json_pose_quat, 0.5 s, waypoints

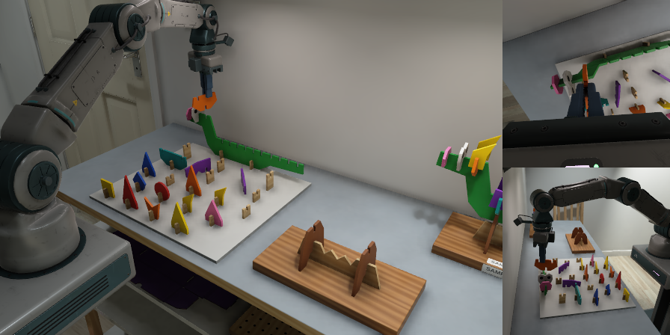R 736 128 213, 1 0 -100, -26 -97 -1, 5. Base. Camera -261 -702 653, 73 49 -48, 55 -83 -2
{"arm": {"position": [0.736, 0.128, 0.213], "rotation": [0.003, -0.992, 0.129, -0.004], "gripper": 0.005}, "base": [0.000, 0.000, 0.000]}

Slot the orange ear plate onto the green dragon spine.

{"arm": {"position": [0.742, 0.133, 0.201], "rotation": [0.002, -0.999, 0.034, -0.002], "gripper": 0.000}}
